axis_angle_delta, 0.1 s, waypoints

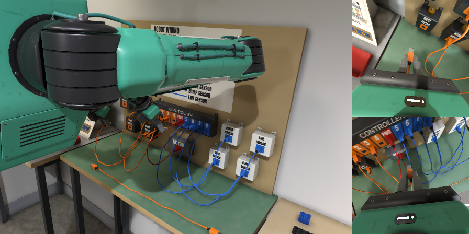R 523 -9 1012, 55 -14 -82, -25 -97 0, 15. L 520 315 939, 55 15 -82, 26 -97 -1, 15. Base. Camera -146 -589 1385, 75 57 -35, 62 -79 5

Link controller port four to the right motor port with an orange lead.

right position: 6.9 4.2 -0.5; rotation: 0.04 -0.01 1.00 14.0; gripper: 0.0
left position: 6.3 0.2 -4.4; rotation: -0.01 -0.02 -1.00 15.0; gripper: 0.0
base: 0.0 0.0 0.0
